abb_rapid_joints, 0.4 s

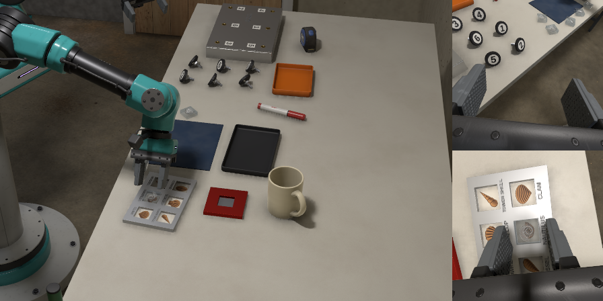R joints -10 73 40 124 -72 96, 835 -117 51, 22 -51 -83, -92 -39 0, 44. L joints 49 16 135 97 51 11, 393 399 146, 84 -37 -41, -42 -91 -4, 94. Camera 1752 -1112 1149, -46 65 -60, 81 59 1
T_ROB_R: MoveAbsJ [-10.1,73.2,39.9,123.6,-71.9,96.1], vmax, fine, tool0;
T_ROB_R: g_MoveTo 43.6;
T_ROB_L: MoveAbsJ [49.3,15.6,135.1,96.7,50.6,10.8], vmax, fine, tool0;
T_ROB_L: g_MoveTo 94.0;

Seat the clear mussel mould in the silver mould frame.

T_ROB_R: MoveAbsJ [-15.9,66.6,57.4,121.8,-65.4,101.0], vmax, fine, tool0;
T_ROB_R: g_MoveTo 52.9;
